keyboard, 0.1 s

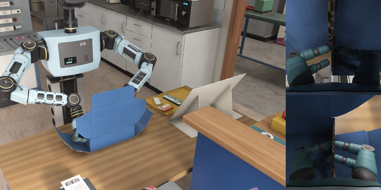R -241 864 1158, 36 78 -51, -82 1 -57, 0, tips 19 -6 107, 19 7 107, -19 6 107, -19 -6 107. L -91 856 1370, -20 93 30, -83 0 -56, 15, tips 19 16 108, 19 -16 108, -19 -17 108, -19 14 108. Base. Camera 890, 2 45 89, 100 -3 0

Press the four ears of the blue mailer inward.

L> r4 s1 z8 thumb 0 5 0 index 0 -4 0 middle 0 -4 0 ring 0 4 1
